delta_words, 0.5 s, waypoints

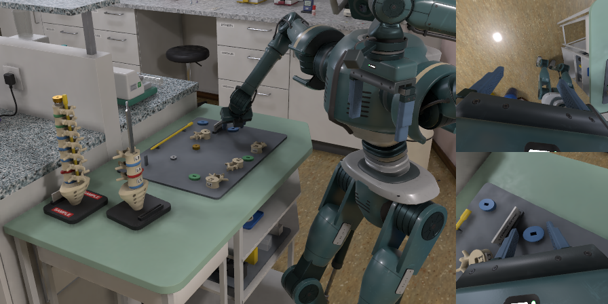R 1 810 1882, -14 75 65, 98 0 21, 58. L 257 378 880, 0 100 0, -46 0 89, 110. Base. Camera 1639, -1 44 90, 100 2 0

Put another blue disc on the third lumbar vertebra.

R down 4 tipaway 0 close 16 L right 0 B500500500
